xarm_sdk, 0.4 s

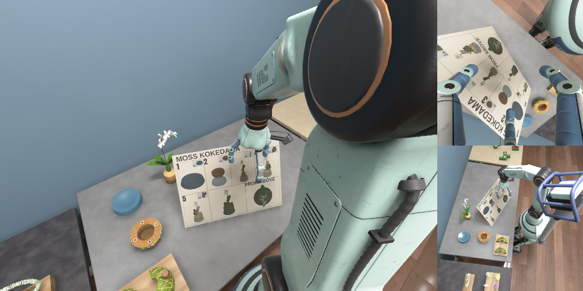R 267 -200 303, -5 1 -100, 1 100 1, 117, tips 0 -69 149, 56 33 149, -56 33 149. Base. Camera 31 155 765, 54 -49 -68, -67 -74 0
arm.set_servo_cartesian([266.8, -199.6, 303.2, 179.4, -3.1, 179.6])
arm.set_gripper_position(698)
arm.move_thumb(0.0, -69.5, 148.6)
arm.move_index(56.1, 32.5, 149.4)
arm.move_middle(-56.1, 32.5, 149.4)
base.move(0.0, 0.0, 0.0)

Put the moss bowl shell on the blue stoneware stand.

arm.set_servo_cartesian([308.3, -103.2, 254.3, 178.6, -3.9, 179.7])
arm.set_gripper_position(808)
arm.move_thumb(0.0, -76.0, 146.9)
arm.move_index(65.6, 37.7, 146.9)
arm.move_middle(-65.6, 37.7, 146.9)
